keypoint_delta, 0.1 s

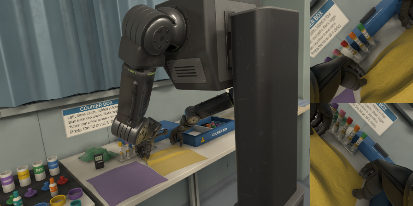R 72 453 1157, -4 100 5, -69 -6 72, 38, tips 12 14 105, 18 65 105, 3 65 105, -11 65 102, -23 67 92. L -87 460 1047, 0 100 1, 56 1 -83, 3, tips 13 -33 104, 18 -49 105, 4 -49 105, -10 -45 102, -23 -46 92. Base. Camera 473, -2 19 98, 99 10 0

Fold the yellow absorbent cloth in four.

R504500495503501498495499506t500497500i500503500m500503500r500503500l500503500 L500501500502499497497499504t500500500i500500500m500500500r500500500l500500500 B500500500
